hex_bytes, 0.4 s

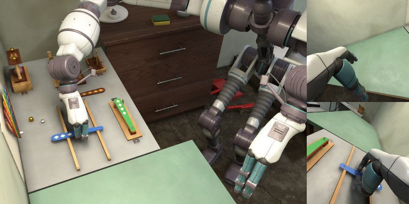R -223 909 785, 0 100 0, 30 0 -95, 5, tips 24 39 133, 27 75 135, 9 54 87. L 291 670 472, 0 100 0, 60 0 80, 119, tips 22 14 152, 30 -130 154, 6 -130 154. Base. Camera 920, 3 68 73, 100 -5 0

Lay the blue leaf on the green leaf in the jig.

7FF80378480080080EFFF8008008008008008008008017E4800800800800800800000800800800800800800800800800800800800
